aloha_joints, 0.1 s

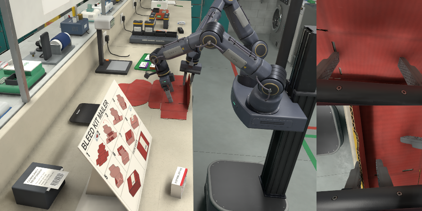R joints -18 39 12 108 -42 46 -31, 428 -41 45, 12 0 -99, 99 0 12, 25. L joints -16 61 -2 66 -11 78 24, 511 55 17, -34 0 -94, 1 -100 0, 110. Torso joints 531. Base. Camera 471 1431 744, 7 -86 -50, -100 -9 3
[-0.285, 1.072, -0.030, 1.144, -0.198, 1.366, 0.421, 1.00, -0.316, 0.680, 0.202, 1.880, -0.724, 0.796, -0.546, 0.22, 0.531, 0.000, 0.000, 0.000]

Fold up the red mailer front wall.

[-0.282, 1.080, -0.029, 1.153, -0.203, 1.351, 0.411, 1.00, -0.266, 0.748, 0.221, 1.838, -0.667, 0.826, -0.605, 0.20, 0.530, 0.000, 0.000, 0.000]
